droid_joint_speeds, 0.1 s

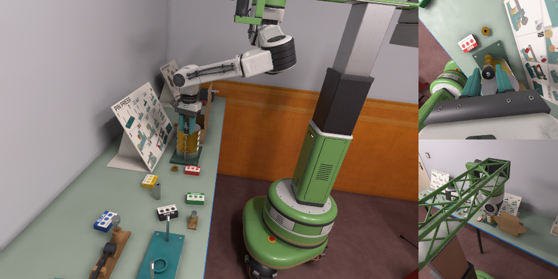R joints -98 85 114 109 -77 -69 93, 601 263 164, 0 0 -100, 95 -30 0, 34. Torso joints 537. Base. Camera 468 1191 586, 3 -90 -44, -99 -9 10

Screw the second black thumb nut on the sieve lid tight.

[0.02, -0.05, -0.04, -0.08, -0.04, -0.09, -1.31, 1.00, 0.002, 0.000, 0.000, 0.00]
